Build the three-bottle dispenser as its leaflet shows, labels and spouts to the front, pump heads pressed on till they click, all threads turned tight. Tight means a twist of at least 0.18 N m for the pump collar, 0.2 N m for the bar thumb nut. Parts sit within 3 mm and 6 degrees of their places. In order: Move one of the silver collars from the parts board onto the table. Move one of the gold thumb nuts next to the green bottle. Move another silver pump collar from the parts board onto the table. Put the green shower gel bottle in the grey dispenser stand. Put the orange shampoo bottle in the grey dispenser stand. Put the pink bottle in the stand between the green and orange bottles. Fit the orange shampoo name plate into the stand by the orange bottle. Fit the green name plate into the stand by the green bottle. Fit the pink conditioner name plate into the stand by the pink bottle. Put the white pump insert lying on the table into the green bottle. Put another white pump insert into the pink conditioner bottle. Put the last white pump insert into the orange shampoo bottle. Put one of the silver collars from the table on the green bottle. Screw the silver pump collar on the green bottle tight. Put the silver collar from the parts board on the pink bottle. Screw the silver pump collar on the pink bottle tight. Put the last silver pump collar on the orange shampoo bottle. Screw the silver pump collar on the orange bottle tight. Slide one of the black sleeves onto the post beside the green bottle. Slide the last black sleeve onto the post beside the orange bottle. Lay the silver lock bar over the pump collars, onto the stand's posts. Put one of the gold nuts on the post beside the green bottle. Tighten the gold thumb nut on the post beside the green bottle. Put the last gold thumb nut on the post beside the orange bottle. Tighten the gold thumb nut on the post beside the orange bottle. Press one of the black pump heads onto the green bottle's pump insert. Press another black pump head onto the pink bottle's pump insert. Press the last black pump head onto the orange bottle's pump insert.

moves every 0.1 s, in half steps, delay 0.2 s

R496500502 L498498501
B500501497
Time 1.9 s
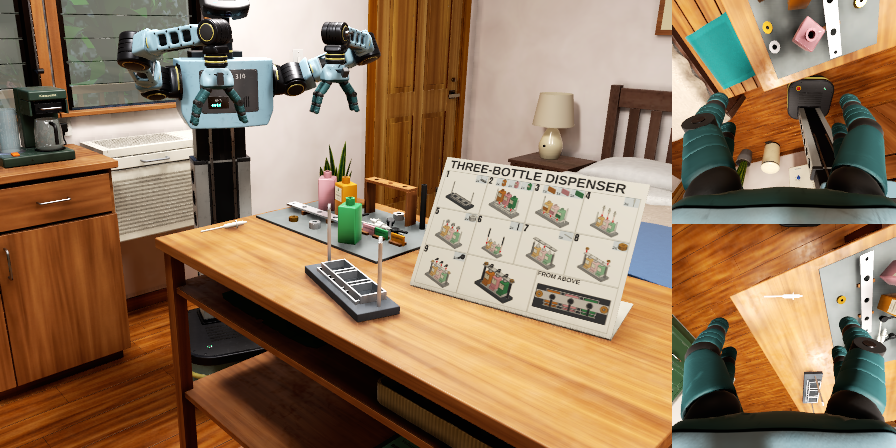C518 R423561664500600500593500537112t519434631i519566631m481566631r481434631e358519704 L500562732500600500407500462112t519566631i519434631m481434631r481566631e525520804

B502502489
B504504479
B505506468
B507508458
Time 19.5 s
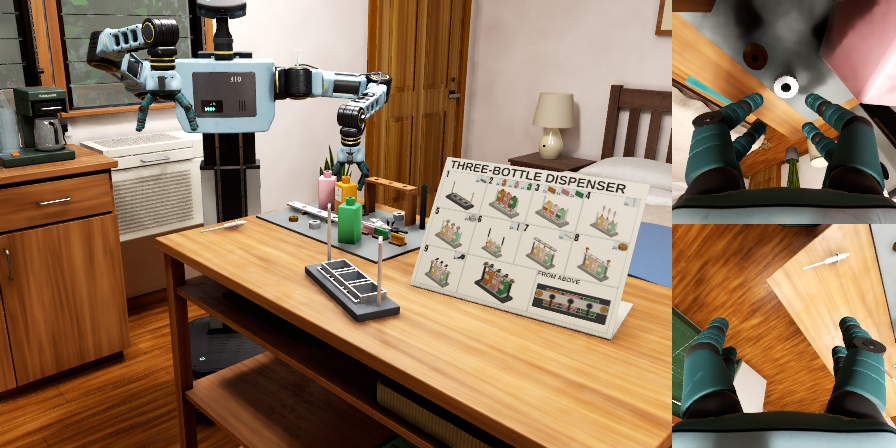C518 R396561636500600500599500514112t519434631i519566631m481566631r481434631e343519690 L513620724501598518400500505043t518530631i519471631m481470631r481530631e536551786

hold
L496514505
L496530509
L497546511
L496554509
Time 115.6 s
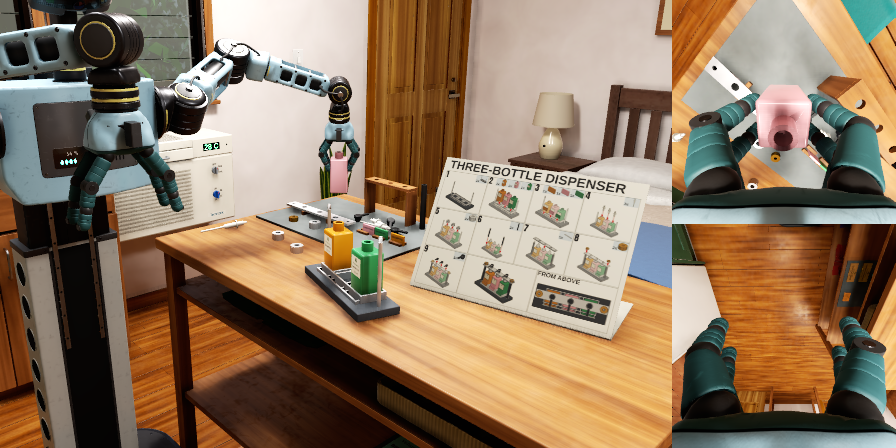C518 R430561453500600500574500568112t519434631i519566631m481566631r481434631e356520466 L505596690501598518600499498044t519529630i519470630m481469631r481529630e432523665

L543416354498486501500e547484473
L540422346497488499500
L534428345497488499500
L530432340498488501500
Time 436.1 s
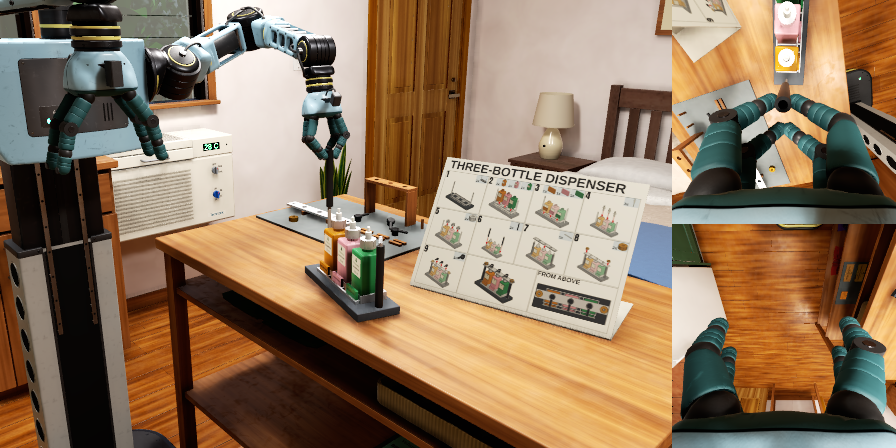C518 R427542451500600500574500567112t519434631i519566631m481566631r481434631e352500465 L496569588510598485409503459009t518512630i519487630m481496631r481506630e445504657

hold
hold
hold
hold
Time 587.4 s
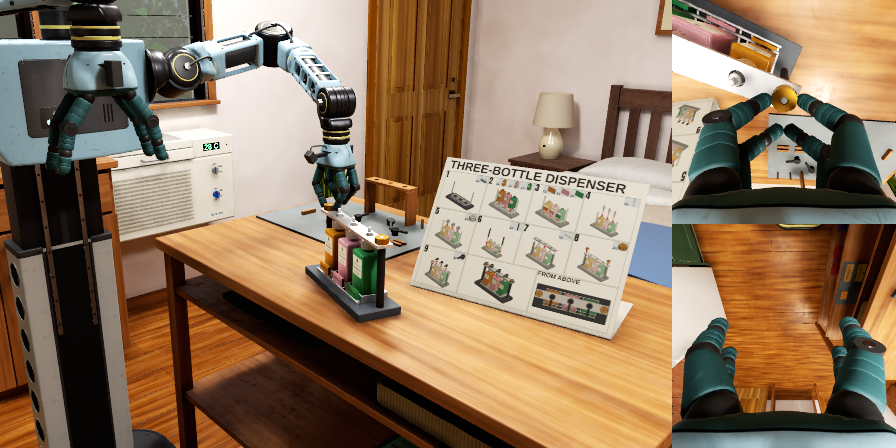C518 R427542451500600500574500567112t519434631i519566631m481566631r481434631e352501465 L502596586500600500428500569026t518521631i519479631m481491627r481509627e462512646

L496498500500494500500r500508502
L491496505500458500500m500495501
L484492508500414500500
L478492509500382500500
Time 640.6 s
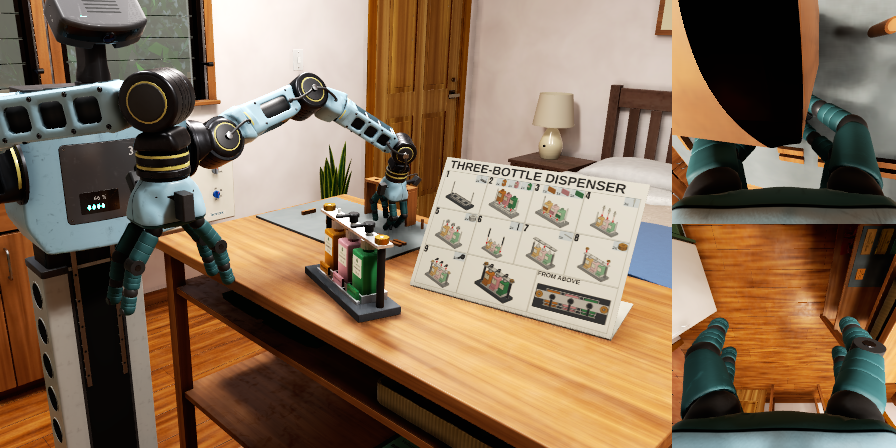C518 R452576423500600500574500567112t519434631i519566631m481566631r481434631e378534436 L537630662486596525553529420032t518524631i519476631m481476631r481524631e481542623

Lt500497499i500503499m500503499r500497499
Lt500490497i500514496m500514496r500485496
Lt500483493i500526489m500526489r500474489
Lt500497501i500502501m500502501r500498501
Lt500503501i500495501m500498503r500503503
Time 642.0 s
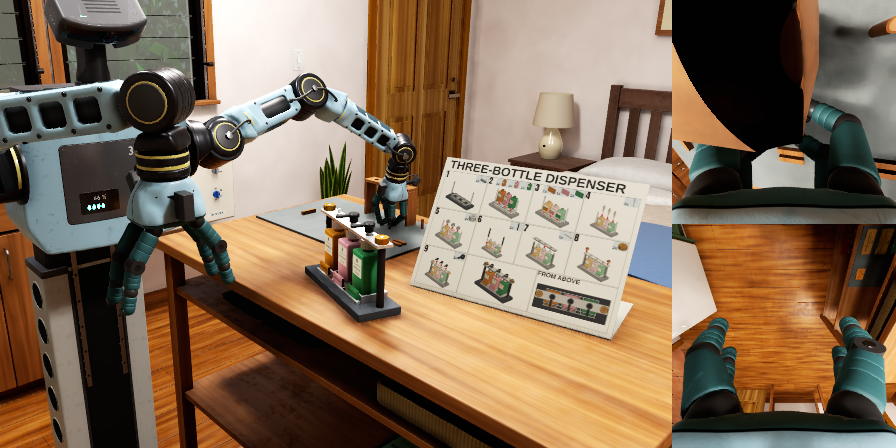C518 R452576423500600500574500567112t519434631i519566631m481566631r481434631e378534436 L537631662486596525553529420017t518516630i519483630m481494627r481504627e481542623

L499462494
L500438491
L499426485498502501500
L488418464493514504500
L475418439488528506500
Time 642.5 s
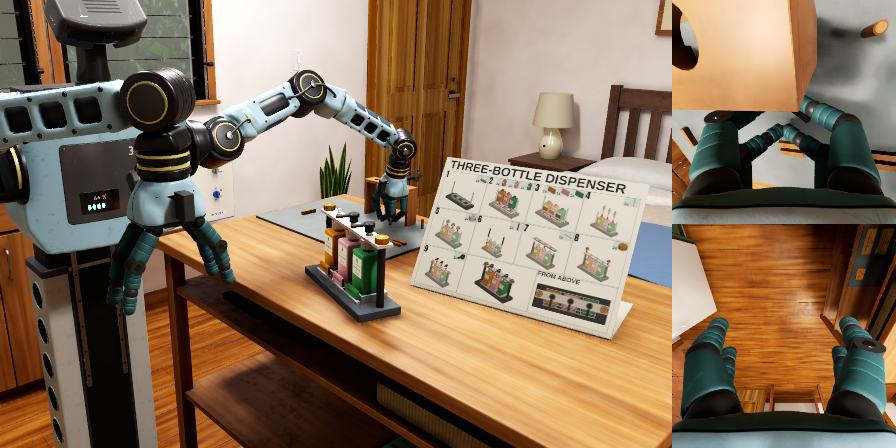C518 R453576423500600500574500567112t519434631i519566631m481566631r481434631e378534436 L537626661486596525553529420017t518516630i519483630m481494627r481505627e480539623

L459416408484540508500
L447414385480546510500
L441414368480546508500
L435418362480544508500
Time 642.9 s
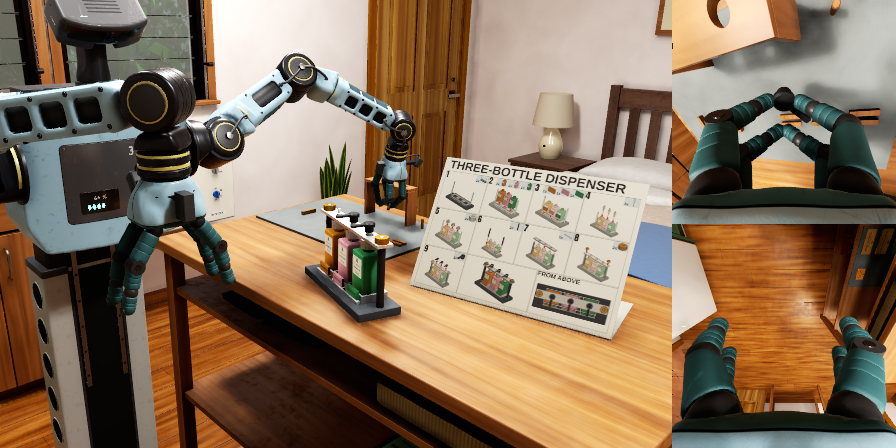C518 R453576423500600500574500567112t519434631i519566631m481566631r481434631e378534436 L535613653487597523543526413017t518516630i519483630m481494627r481505627e474529622

L433426357480542508500e420462507
L432432355481540507500e422498532
L431438353481540507500e431536554
L431442353483540507500e450566564
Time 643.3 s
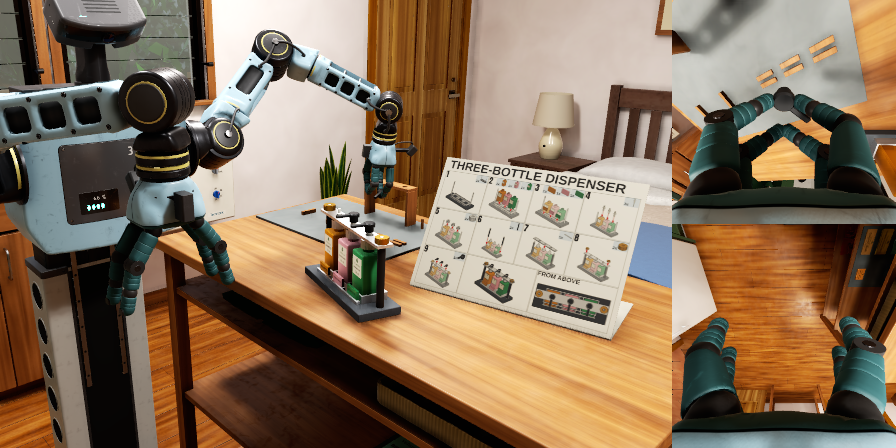C518 R452576423500600500574500567112t519434631i519566631m481566631r481434631e378534437 L526600632488598517519519404017t518516629i519483630m481494627r481505627e461517621

L430450352482542505500e475586565
L432456351481544503500e498578548
L432464351481546503500e515558528
L433474352479550504500
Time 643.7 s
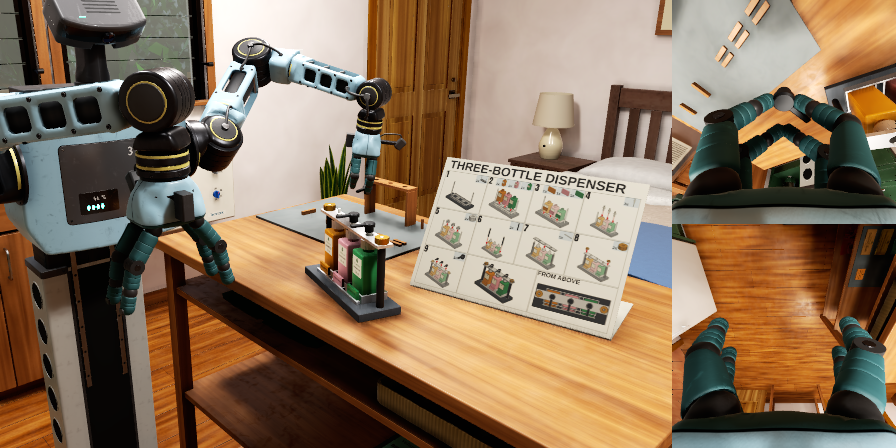C518 R452576423500600500574500567112t519434631i519566631m481566631r481434631e378534437 L515591608488599510496510401017t518516629i519483630m481494627r481505627e451524630

L435486362479552502500
L442498379479552502500
L458506414483540502500t500480491
L472510447488526502500
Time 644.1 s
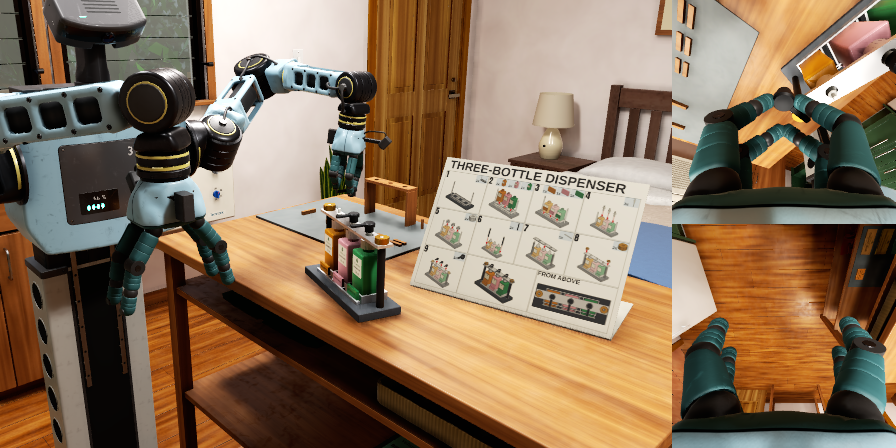C518 R452576423500600500574500567112t519434631i519566631m481566631r481434631e378534437 L505587585490599504470501405017t518516629i519483630m481494627r481505627e453532634

hold
hold
hold
hold
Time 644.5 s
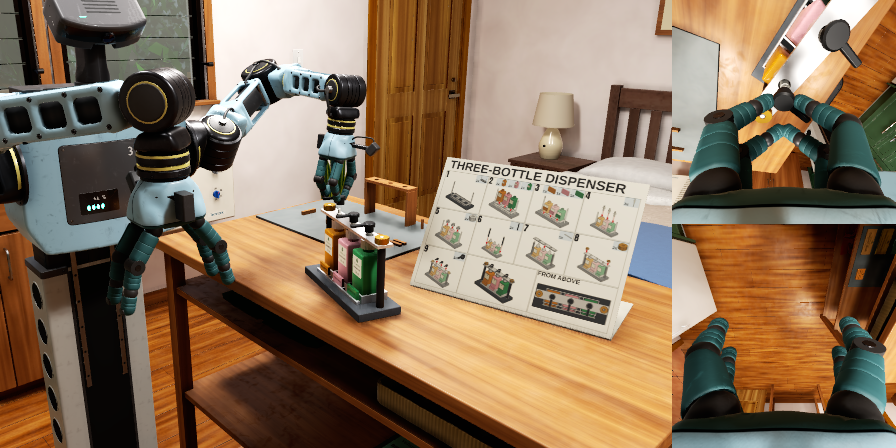C518 R453576423500600500574500567112t519434631i519566631m481566631r481434631e378534437 L500588573489599499454494412017t518516630i519483630m481494627r481505627e457535634

hold
hold
L496496497510490502500
L495494496517482502500
L495494496517484502500
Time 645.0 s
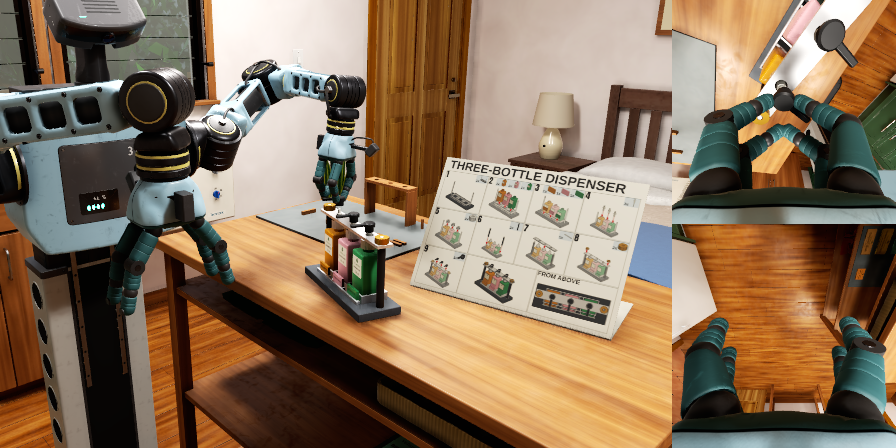C518 R452576423500600500574500567112t519434631i519566631m481566631r481434631e378534437 L500588573489599498453493412017t518516630i519483630m481494627r481505627e457535634

hold
hold
hold
hold
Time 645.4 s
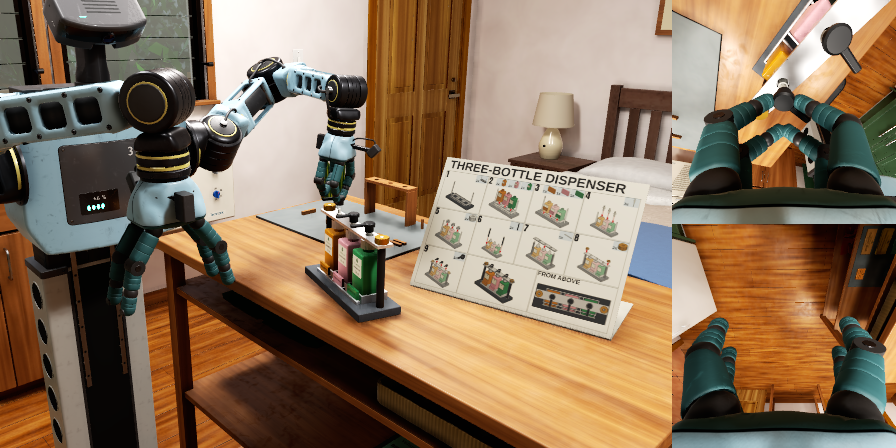C518 R453576423500600500574500567112t519434631i519566631m481566631r481434631e378534437 L500588572487599505460500408017t518516630i519483630m481494627r481505627e461533632

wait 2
L497502499
L496504500
L496506500
L496508500502498499500
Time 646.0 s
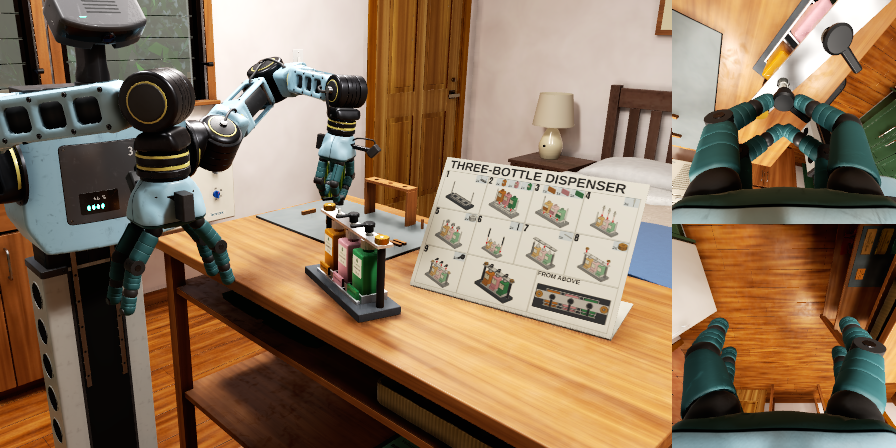C518 R452576423500600500574500567112t519434631i519566631m481566631r481434631e378534437 L500588573487599505461500408017t518516630i519483630m481494627r481505627e461533632

L496508500i499533481
L497510499
L498510501500500500500
L498512501
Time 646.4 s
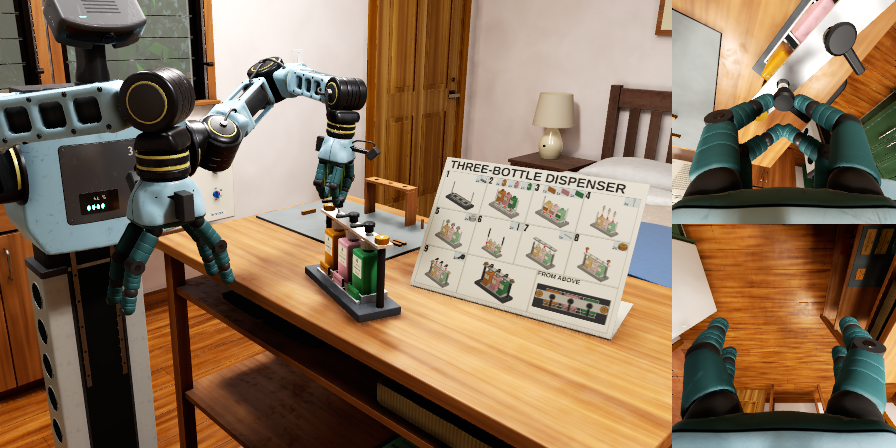C518 R452576423500600500574500567112t519434631i519566631m481566631r481434631e378534437 L499589573488599506461501408017t518516630i519483630m481494627r481505627e461533632

L496512502
L496510500
L496508500
L497506499
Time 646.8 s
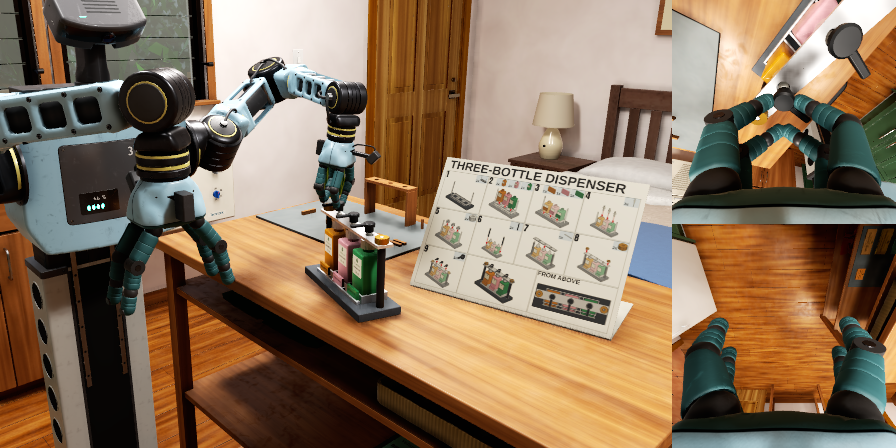C518 R452576423500600500574500567112t519434631i519566631m481566631r481434631e378534437 L499591573487599506461501408017t518516630i519483630m481494627r481505627e462533632

L497504499
L497498499
hold
hold
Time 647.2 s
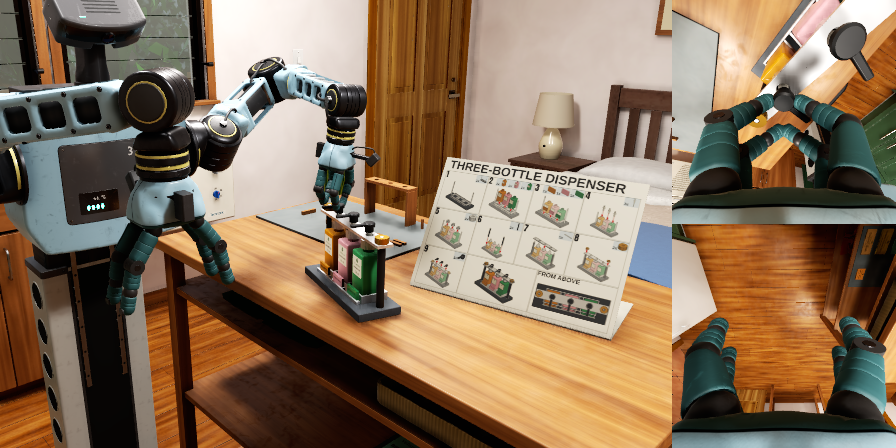C518 R452576423500600500574500567112t519434631i519566631m481566631r481434631e378534437 L499592573488599506461501408017t518516630i519483630m481494627r481505627e462533632

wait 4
L496500502
L496502502
L498504501
L497506499
L497508499
hold
L497508499
hold
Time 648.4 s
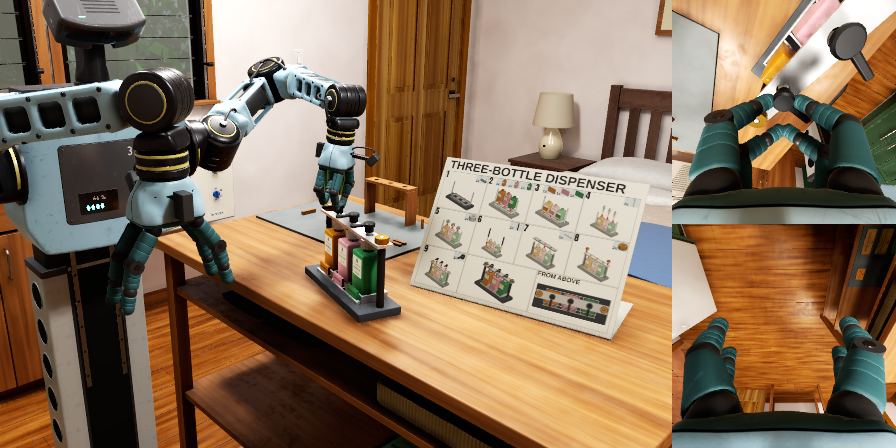C518 R452576423500600500574500567112t519434631i519566631m481566631r481434631e378534437 L499592573488599506461501408017t518516629i519483630m481494627r481505627e462533632

hold
Lt501481492i499533480
hold
hold
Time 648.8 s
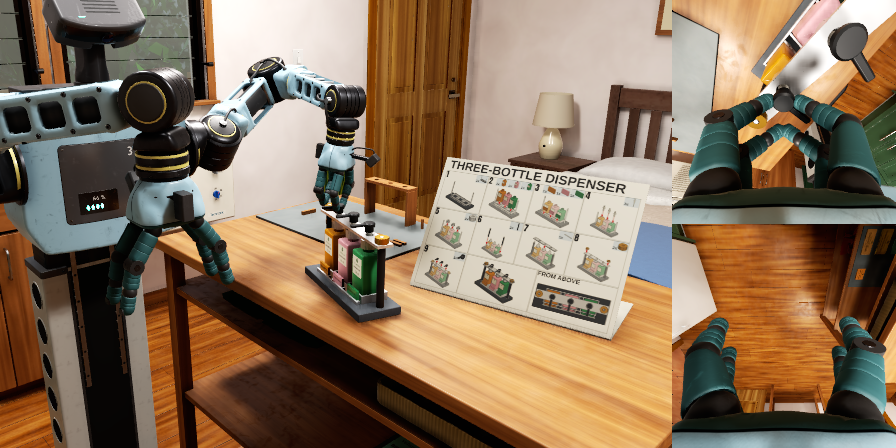C518 R452576423500600500574500567112t519434631i519566631m481566631r481434631e378534437 L499593573488599506461501408017t519516629i519484630m481494627r481505627e462533632

L498500501500500500500
hold
L498500501
hold
L498498501500500500500
hold
Lm500521486r500479486
Lm500520486r500480486
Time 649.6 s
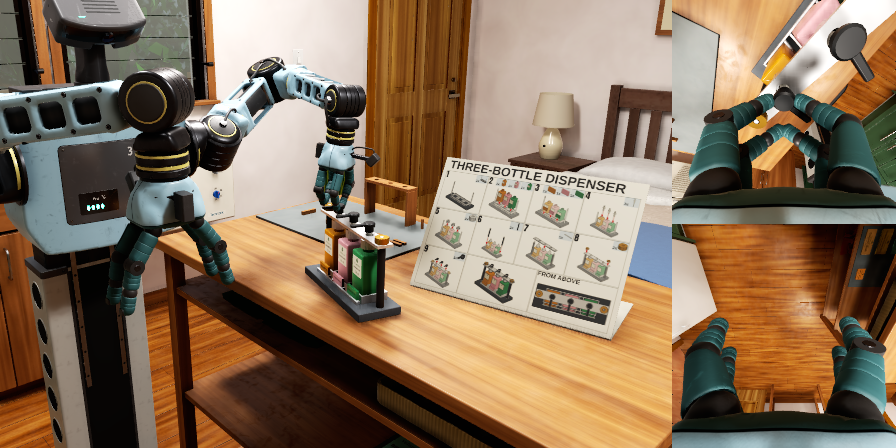C518 R452576423500600500574500567112t519434631i519566631m481566631r481434631e378534437 L499592573488599506461501408017t519516630i519484630m481494627r481505627e461533632

Lt500483493i500529484m500517489r500483488
Lt500493498i500513495m500506496r500494496
Lt500501500i500499500m500496500r500504500
Lt500503500i500497500m500494500r500506500
Lt500504500i500496500m500492501r500507501
Lt500511500i500490500m500483503r500518503
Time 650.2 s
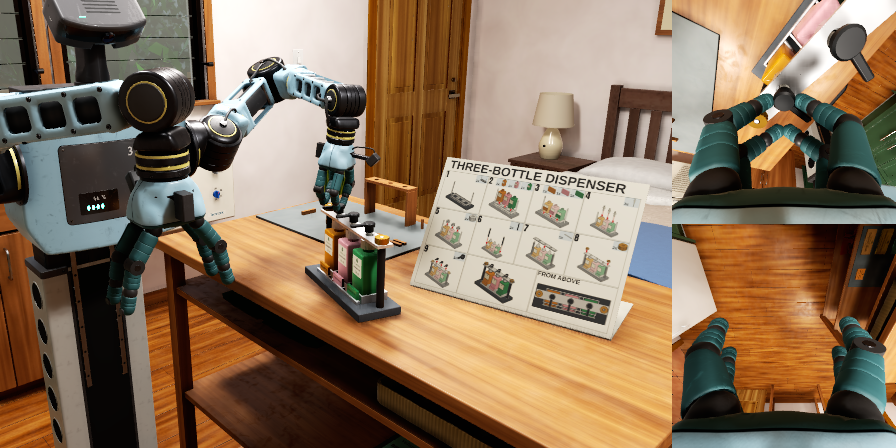C518 R452576423500600500574500567112t519434631i519566631m481566631r481434631e378534437 L500592573488599506461501408020t519518630i519482630m481492627r481507627e461533632

Lt500511501i500490501m500484504r500518504
L496500500t500505501i500494501m500486503r500515503
L496498500
L497488499501500502500
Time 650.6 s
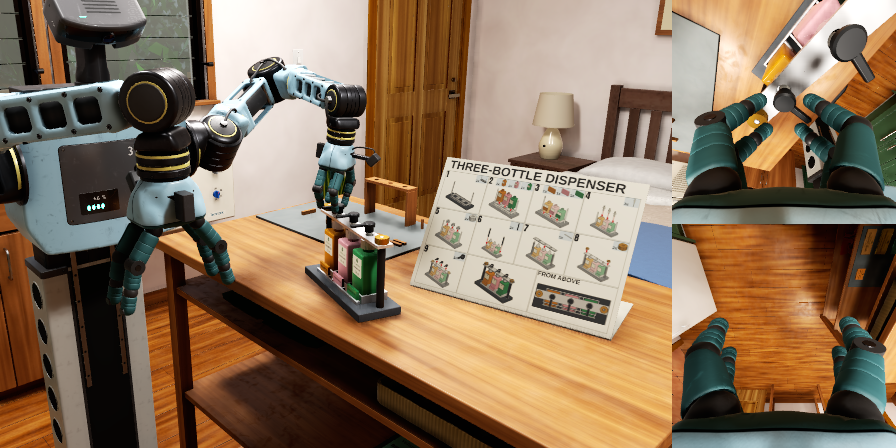C518 R452576423500600500574500567112t519434631i519566631m481566631r481434631e378534437 L500592573488599506461501408039t519529631i519473631m481477630r481523630e461533632

L497474499
L481456498
L460442501
L426426500t500501500
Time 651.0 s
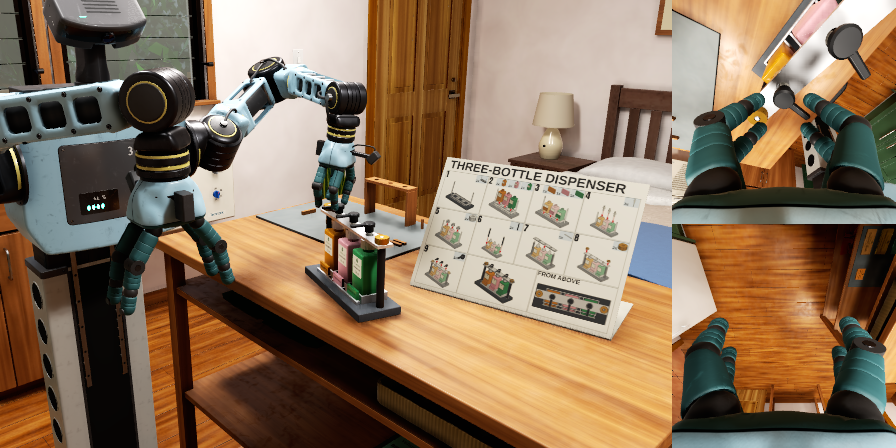C518 R452576423500600500574500567112t519434631i519566631m481566631r481434631e378534437 L499590572488599506461501408039t519528631i519472631m481472631r481528631e462533632

L397412501
L375404502
L367402504
L385424503
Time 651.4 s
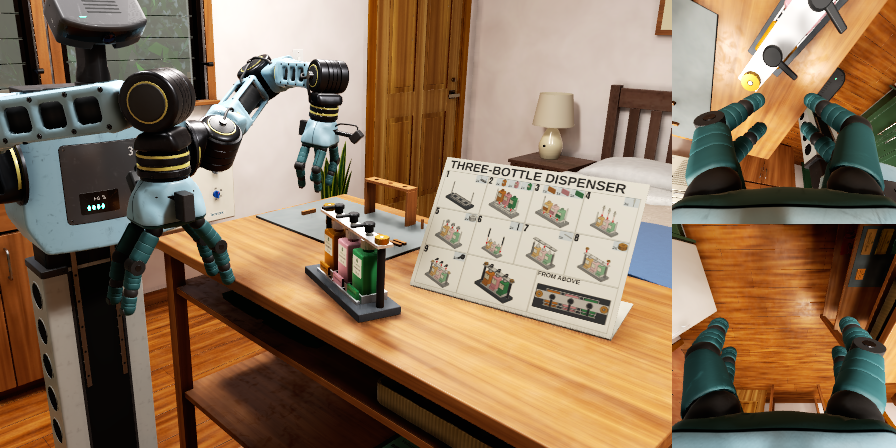C518 R452576423500600500574500567112t519434631i519566631m481566631r481434631e378534437 L488578572489599506461501408040t519528631i519472631m481472631r481528631e455532633

L414450504500500504500e471508508
L449476502e491508505
Le502508504
L489496501
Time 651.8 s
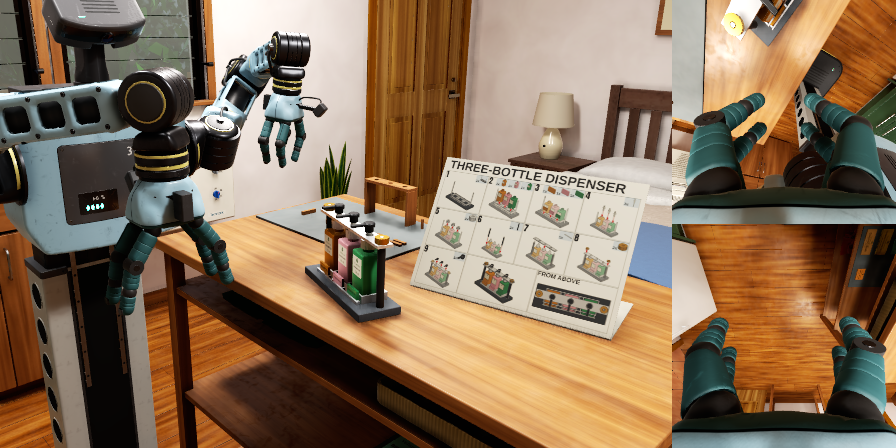C518 R452576423500600500574500567112t519434631i519566631m481566631r481434631e378534437 L471567573489599506461501408040t519528631i519472631m481472631r481528631e446533636

hold
hold
hold
hold
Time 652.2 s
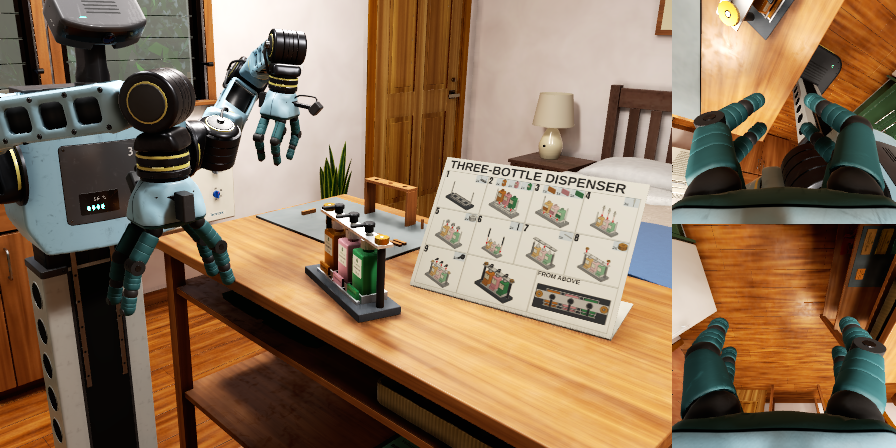C518 R452576423500600500574500567112t519434631i519566631m481566631r481434631e378535437 L470566573487599506461501408040t519528631i519472631m481472631r481528631e446534636

hold
hold
hold
hold
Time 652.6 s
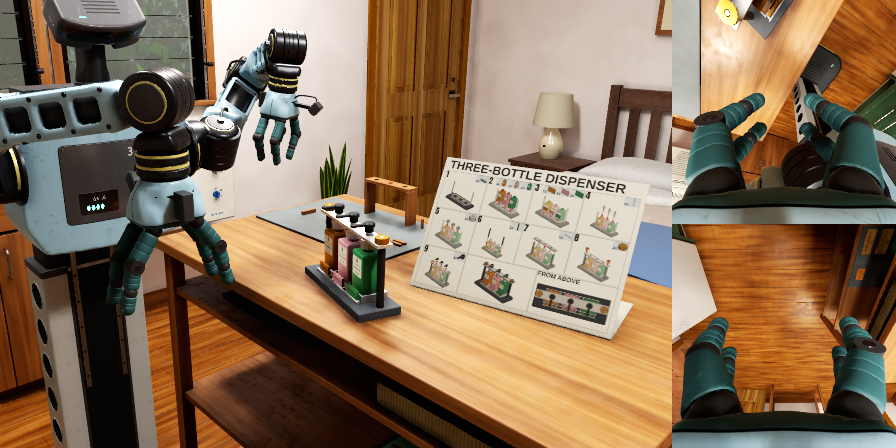C518 R452576423500600500574500567112t519434631i519566631m481566631r481434631e378535437 L470566573487599506461501408040t519528631i519472631m481472631r481528631e446534636

hold
hold
hold
hold
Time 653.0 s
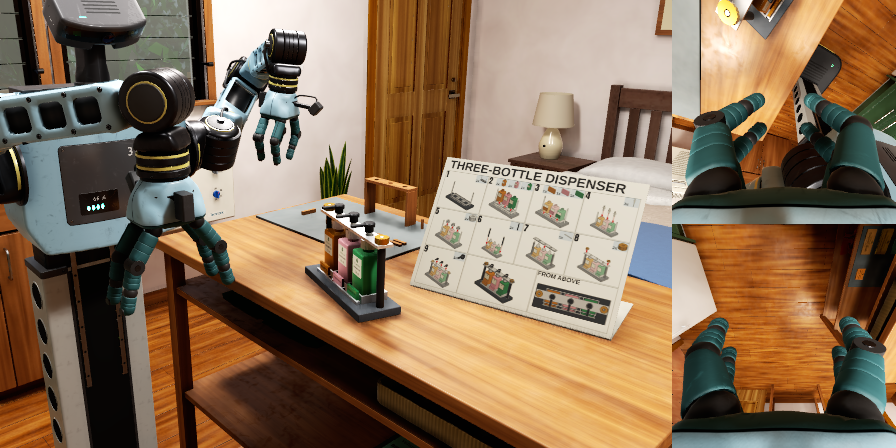C518 R452576423500600500574500567112t519434631i519566631m481566631r481434631e378535437 L470566573487599506461500408040t519528631i519472631m481472631r481528631e446534636

done
